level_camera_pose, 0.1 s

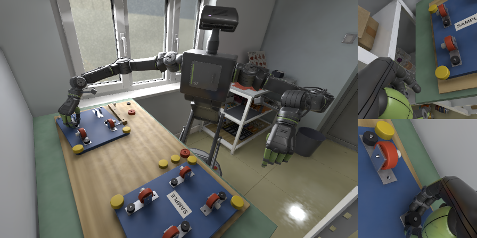R -520 519 727, -1 100 0, -22 -1 -98, 22, tips 16 27 125, 24 65 126, 7 64 126, -10 40 66, -21 39 59. L 330 389 402, 0 100 0, 52 0 85, 14, tips 15 -26 124, 15 -67 125, 6 -43 74, -9 -40 66, -21 -39 59. Base. Camera 565, 4 52 85, 100 -8 0
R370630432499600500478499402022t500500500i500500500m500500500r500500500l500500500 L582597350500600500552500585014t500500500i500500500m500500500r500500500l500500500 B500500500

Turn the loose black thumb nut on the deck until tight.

R370630432499600499505499400006t499505499i500497499m500499499 Lt499500500l500500501
